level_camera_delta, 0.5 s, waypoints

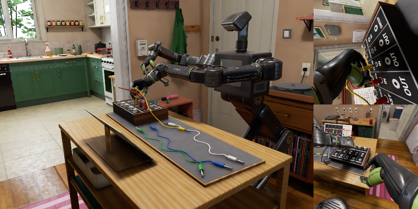R -44 252 1608, 30 81 -50, -86 1 -50, 13, tips 15 27 125, 15 66 125, 6 44 74, -10 40 66, -22 39 59. L -128 342 1336, -39 71 -58, 81 -3 -58, 5, tips 17 -29 106, 19 -56 108, 7 -43 74, -10 -40 66, -21 -40 59. Base. Camera 450, -1 27 96, 100 3 0

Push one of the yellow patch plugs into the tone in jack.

R501500500501500500501t500500500i500500500m500500499r500500500l501500499 L500508498500500500495t503479491i504517488m500499495r500500495l501499496 B500501500
